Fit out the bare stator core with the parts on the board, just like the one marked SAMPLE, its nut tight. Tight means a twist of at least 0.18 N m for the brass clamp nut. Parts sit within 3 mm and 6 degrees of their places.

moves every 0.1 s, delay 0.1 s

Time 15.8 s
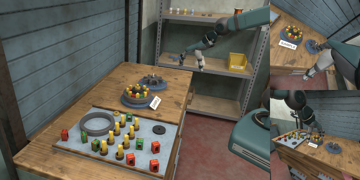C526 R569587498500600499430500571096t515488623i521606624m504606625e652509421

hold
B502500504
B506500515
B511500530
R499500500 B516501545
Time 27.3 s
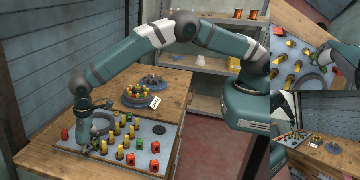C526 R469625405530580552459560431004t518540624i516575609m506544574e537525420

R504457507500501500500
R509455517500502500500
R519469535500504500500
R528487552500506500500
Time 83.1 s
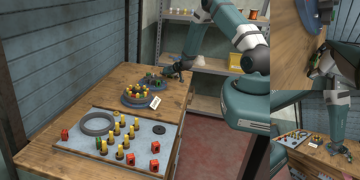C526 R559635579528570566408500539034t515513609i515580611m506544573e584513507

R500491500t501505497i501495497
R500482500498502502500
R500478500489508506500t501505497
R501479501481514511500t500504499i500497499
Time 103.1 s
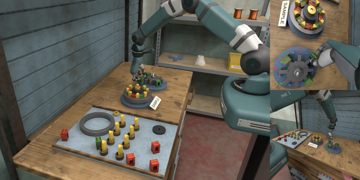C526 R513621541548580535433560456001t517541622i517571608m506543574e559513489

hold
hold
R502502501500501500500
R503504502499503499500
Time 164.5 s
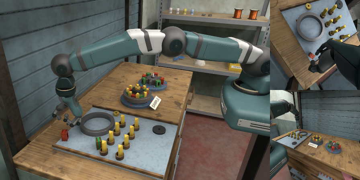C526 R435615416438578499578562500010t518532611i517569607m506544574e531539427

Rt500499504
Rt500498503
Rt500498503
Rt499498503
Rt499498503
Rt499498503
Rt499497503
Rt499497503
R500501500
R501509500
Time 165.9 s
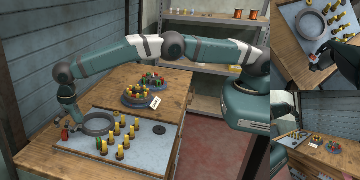C526 R435623416438579499579562500014t516527622i517569607m506544574e530542427

R497508500
R498503500
R499501500t500499500
hold
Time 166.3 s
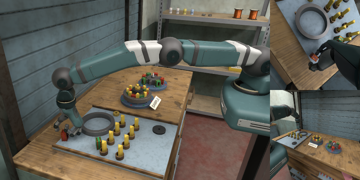C526 R434626415438578499578562500014t516527622i517569607m506544574e530547426

Rt500501500
Rt499484501
Rt500499500
Rt500518498
Rt501528497
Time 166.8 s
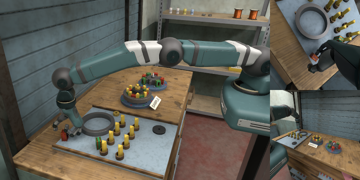C526 R434626415438578499578562500023t516519622i517569607m506544574e530548426

Rt501523497
Rt501511498
Rt503508498
Rt502506498
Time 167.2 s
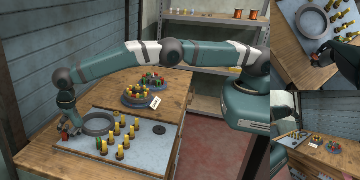C526 R434626415438578499578562500000t516541621i517570607m506544574e530547426

Rt502504498
hold
Rt502503498
Rt502505498
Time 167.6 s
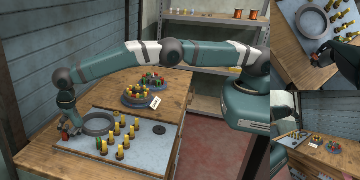C526 R434626415438578499578562500000t518542621i517570607m506544574e530548426

hold
R500499500
R500496500
R500490500
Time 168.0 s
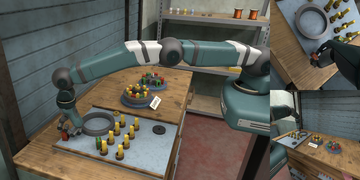C526 R434626415438578499578562500000t519542621i517570607m506544574e530547426

R500478500
R501467501
R505457506500503500500
R511455515500507500500
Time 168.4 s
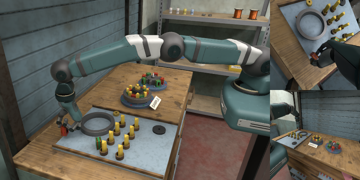C526 R434618415438578499578562500000t519542621i517571608m506544574e530542427

R523469531500514500500
R534487546500520499500
R541497553500523499500
R542499554500524499500
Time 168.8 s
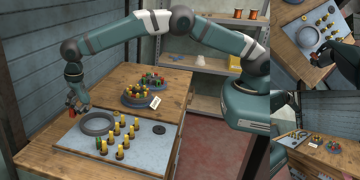C526 R443605428439578511577562485000t519542621i517571608m506544574e537520432

R542500554500524498500
R542500554500524498500
R541500554500524498500
R541500554500525499500
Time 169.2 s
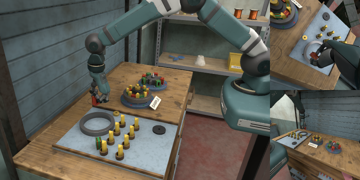C526 R461605452446579531567562459000t519542621i517571608m506544574e546505442

R541500554500525499500
R541500553500524498500
R541500554500524498500
R541500554500524499500
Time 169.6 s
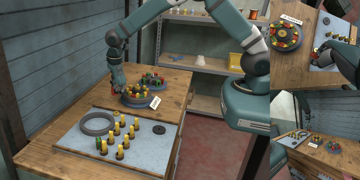C526 R479605476462579547549561438000t519542621i517571608m506544574e555497452

R540499554500524499500
R540499554500524499500
R540500554500524499500
R541500554500524499500
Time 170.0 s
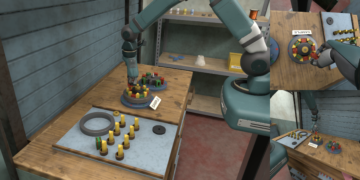C526 R497605500481580557525560424000t519542621i517571608m506544574e562493462

R541499554500524499500
R539502552500524499500
R533512545500520500500
R524523534500515500500
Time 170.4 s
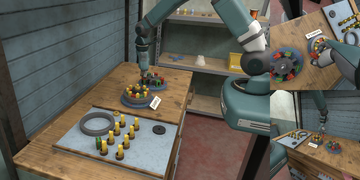C526 R516605523503580560497560420000t519542621i517571608m506544574e568493473

R513530518500508500500
R504530505
R501525500500500500500
R500519499
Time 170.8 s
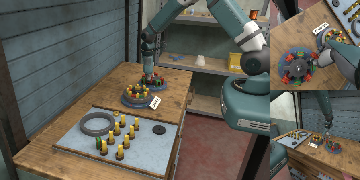C526 R523616532512580559486560421000t519542621i517571608m506544574e567499481

R500510500
hold
R500500499
hold
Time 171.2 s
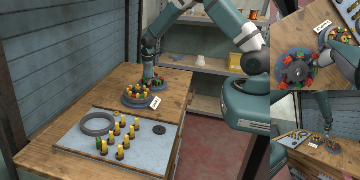C526 R523621532512580559486560421000t519542621i517571608m506544574e565501483

hold
hold
R500501502500502500500
R500503504500503500500
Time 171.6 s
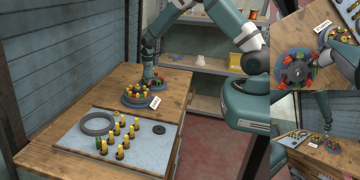C526 R523622532512580559486560421000t519542621i517571608m506544574e565501483

R500504505499503499500
R501502505
R501501505500501500500
R502500505
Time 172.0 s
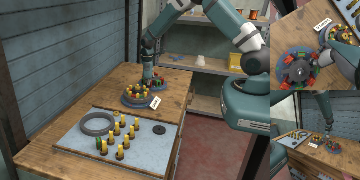C526 R523623534514581557484559421000t519542621i517571608m506544574e564503484

R502500505
R502500504
R501500502
R500500501t496499503
